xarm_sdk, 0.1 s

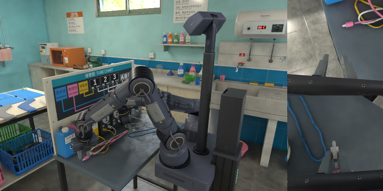R 425 25 73, -26 -20 -94, -61 79 0, 17. L 417 426 116, 32 -13 -94, -38 -93 0, 30. Base. Camera -293 976 691, 52 -80 -31, -84 -54 -1
right.set_servo_cartesian([424.5, 25.1, 72.6, 179.9, -19.1, -142.0])
right.set_gripper_position(129)
left.set_servo_cartesian([416.5, 426.1, 115.9, 179.8, -20.3, -22.2])
left.set_gripper_position(235)
base.move(0.0, 0.0, 0.0)

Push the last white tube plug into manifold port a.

right.set_servo_cartesian([419.7, 2.2, 99.0, 179.9, -19.2, -131.0])
right.set_gripper_position(0)
left.set_servo_cartesian([416.4, 425.9, 115.8, 179.8, -20.3, -22.2])
